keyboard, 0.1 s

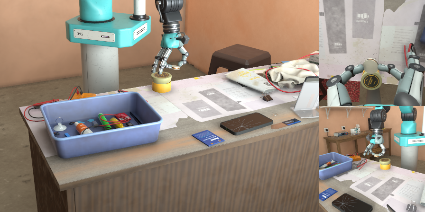R 62 538 1503, 11 98 -15, -82 0 -58, 26, tips 0 -24 108, 19 76 116, 0 18 109, -19 76 115. Camera 1392, 1 41 91, 100 -2 0

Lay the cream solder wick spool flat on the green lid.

> a10 f2 w16 x15
